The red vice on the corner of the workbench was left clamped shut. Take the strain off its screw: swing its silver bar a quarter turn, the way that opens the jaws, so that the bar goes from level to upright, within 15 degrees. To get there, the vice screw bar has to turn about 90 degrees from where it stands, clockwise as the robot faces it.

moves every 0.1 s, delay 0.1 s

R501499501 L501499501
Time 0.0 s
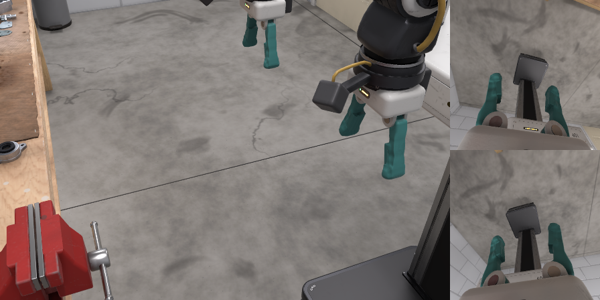C537 R513585423500600500465500594072e573496458 L541584355500600500465500594072e606495379

R501501500 L501501500
R501506500e500507500 L501506500e500507500
R501511500e500512500 L501511500e500512500
R501510501e501512500 L501510501e501512500
Re500505500
hold
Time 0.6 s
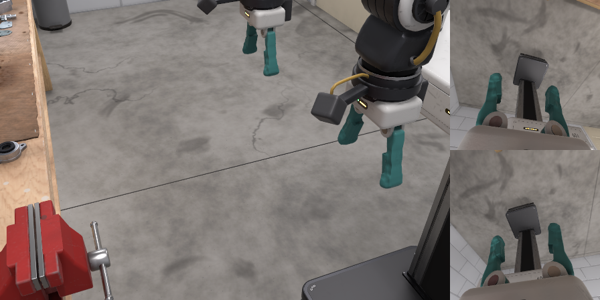C537 R513588423500600500465500594072e573499458 L541587355500600500465500594072e606498379

hold
hold
hold
L498501500500499501500
L490505500499497504500
L477511499499493507500
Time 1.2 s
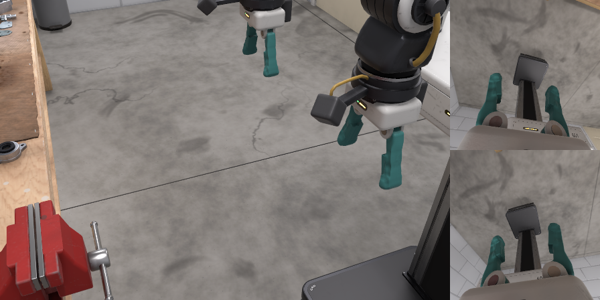C537 R513589423500600500465500594072e573499458 L541587355500600500465500594072e606498379

L463518498499489512500
L449524498499484517500
L439530498500480521500
L432534500503477525500
L428537501506473529500e457527486
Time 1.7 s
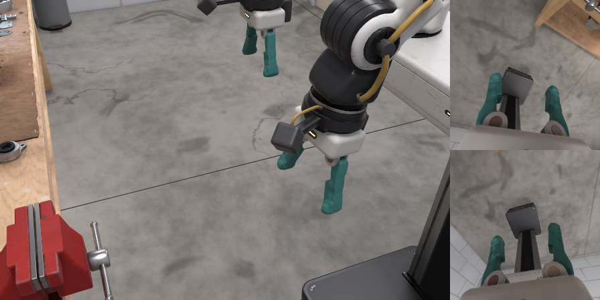C537 R513589423500600500465500594072e573499458 L520598354479598496446491584072e593503376

L429538502508471531500e457533486
L432538503512469533500
L441537503514469534500
L451535502516470534500e463546490
L463532501516472533500e467548493
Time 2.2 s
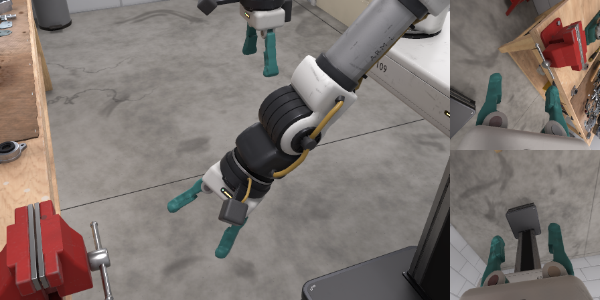C537 R513589423500600500465500594072e573499458 L488615355441580491428453551072e571520370

L474529501517474532500e473548494
L486526499515477529500e479545495
L494522498513481525500e484540497
L499517498510485520500e488533500
L502512498508489515500
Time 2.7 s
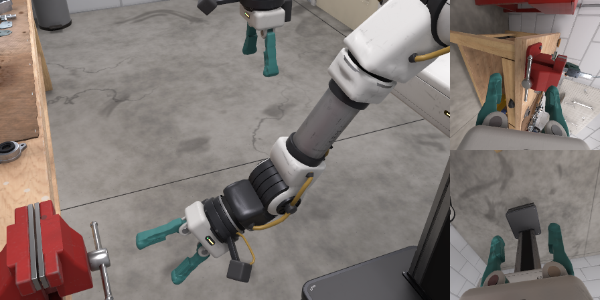C537 R513589423500600500465500594072e573499458 L473632355415545474454411499072e559542367

L502507499505493510500
hold
hold
L501499500
hold
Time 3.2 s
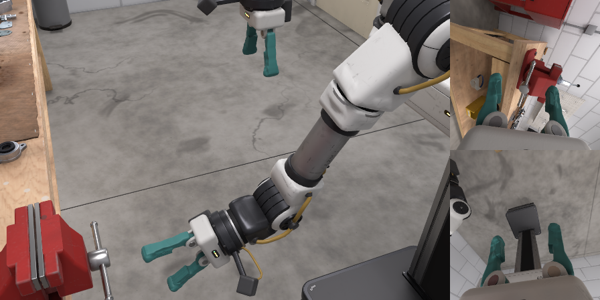C537 R513589423500600500465500594072e573499458 L473636354412534467468406488072e557549367

hold
hold
hold
L502498500
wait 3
L486500500498500506500
L471501499495500512486
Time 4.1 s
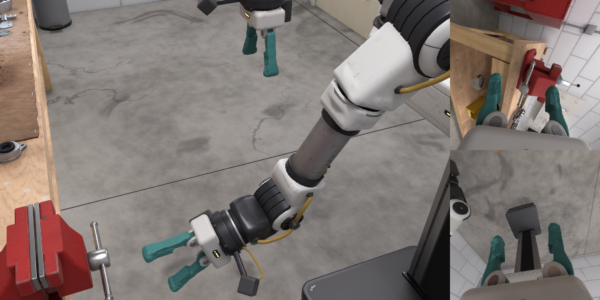C537 R513589423500600500465500594072e573499458 L473635354412534467468406488072e557549367

L464503495494500516500
L467504491494500516469
L474503490494500515500
L480501491495500513460
L486499495497500509463
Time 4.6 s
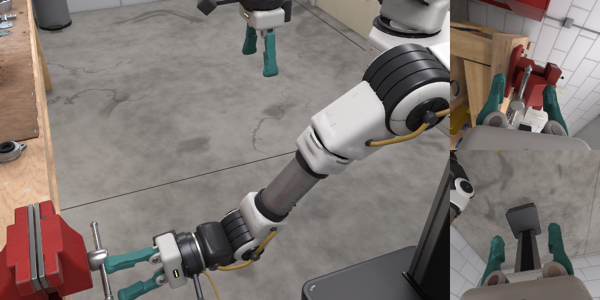C537 R513589423500600500465500594072e573499458 L456637350407508465493400498051e555570370

L491499497498500506500
hold
hold
hold
L501499500500500500475
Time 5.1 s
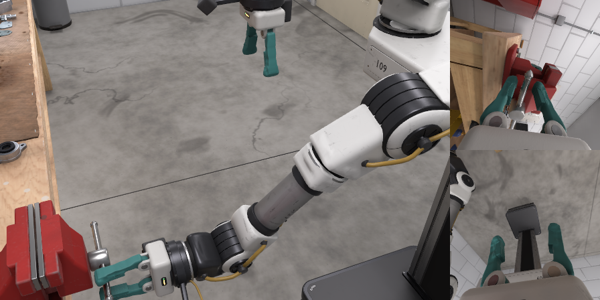C537 R513589423500600500465500594072e573499458 L453638349406500465500400500025e556581371

hold
hold
hold
hold
hold
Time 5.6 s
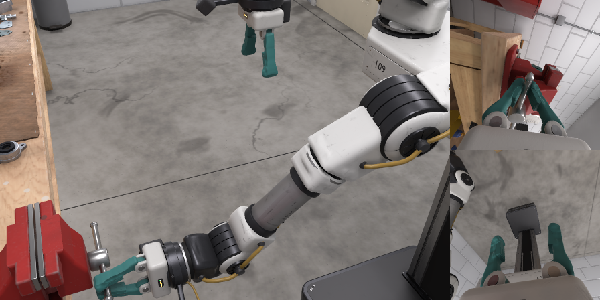C537 R513589423500600500465500594072e574499458 L452638349406500465500400500002e556581371

hold
L505496502495500498500
L505492503488500495500
L505489504479500492500
L504486505474500491500
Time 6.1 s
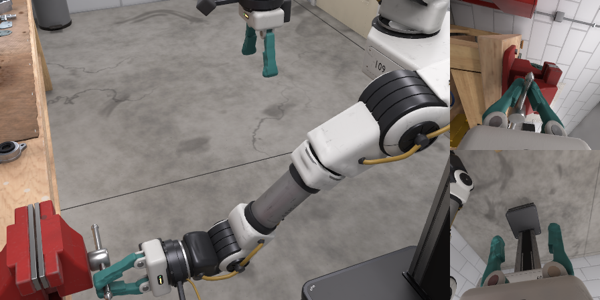C537 R513589423500600500465500594072e574499459 L452637349406500465496400508002e556579371

L504486506471501490500
L503486508471501489500
L503487509471500489500
L502488510471500489500
L502489511470500489500
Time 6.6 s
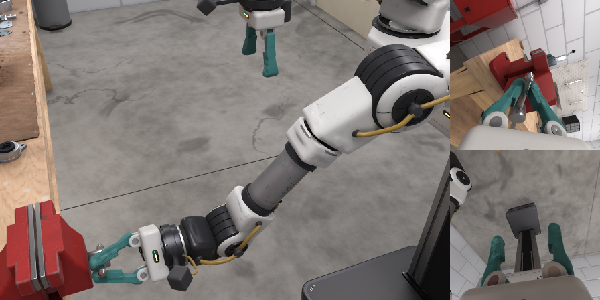C537 R513589423500600500465500594072e574499459 L451630351406500465478421558003e554572375

L501490512470500489500
L501491513470500489500
L501493514470500489500
L501495514470500489500
L501496514471500488500e499501519
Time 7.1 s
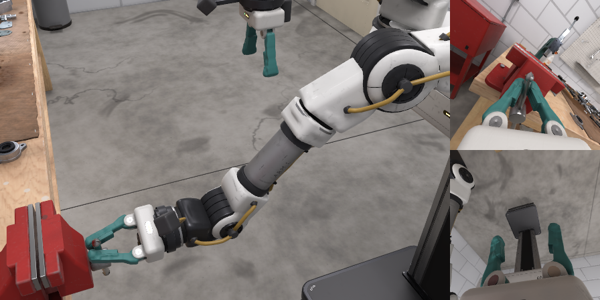C537 R513589423500600500465500594072e574499458 L449626357407500464467466588003e553569382

L501498513475500490500e501501515
L502499510481500492500e500502510
L504500506489501496500
L505500503
hold
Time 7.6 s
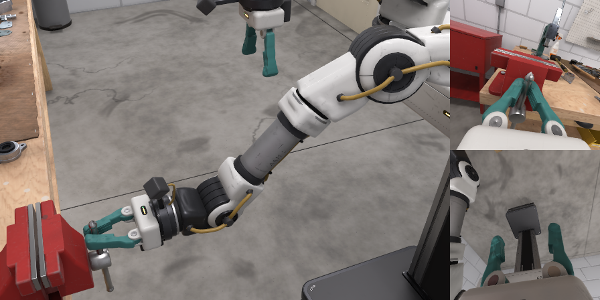C537 R513589423500600500465500594072e574499458 L448625361406500465465500594002e553570387

L505500501499500499500
R502499500
hold
L505500501500500499526
hold
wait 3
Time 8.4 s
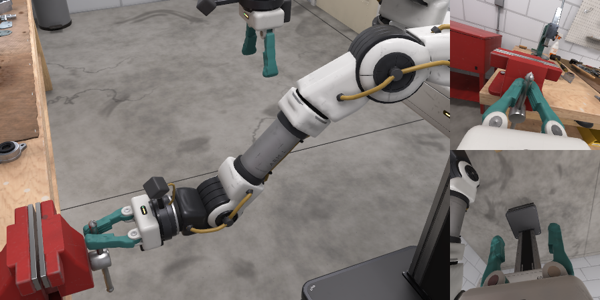C537 R513589423500600500465500594072e574499458 L448625361406500465465500594007e553570387

hold
L507499502500500500540
L519499507
L532498513
L543498516
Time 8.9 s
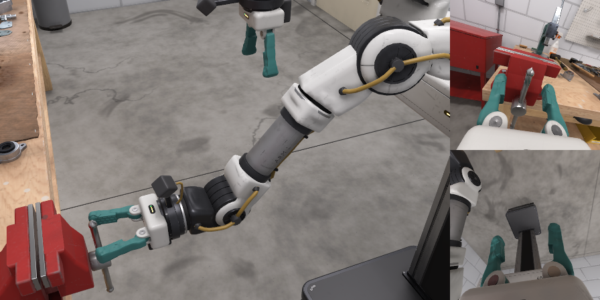C537 R513589423500600500465500594072e573499458 L452625362406501465465501594071e553566389

L546499517
L541499515
L528499510
L514499505
hold
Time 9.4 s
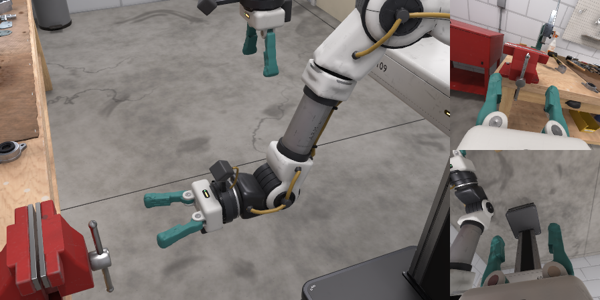C537 R513589423500600500465500594072e573499458 L470625369406501465465501594072e554554395

hold
hold
hold
hold
hold
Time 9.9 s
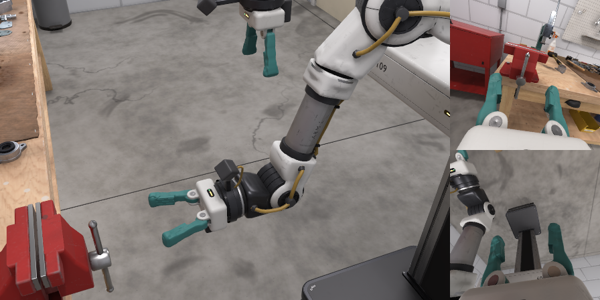C537 R513589423500600500465500594072e573499458 L472625370406500465465501594072e554554395

hold
hold
hold
hold
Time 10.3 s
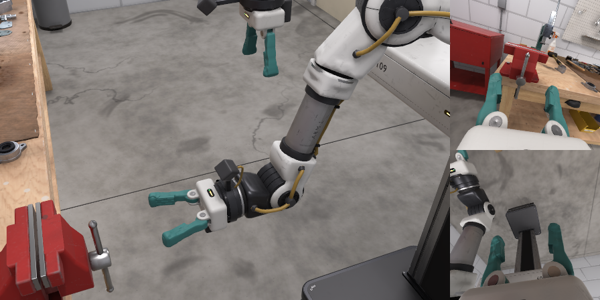C537 R513589423500600500465500594072e573499458 L472625370406500465465501594072e554554395

hold
hold
hold
hold
hold
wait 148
done
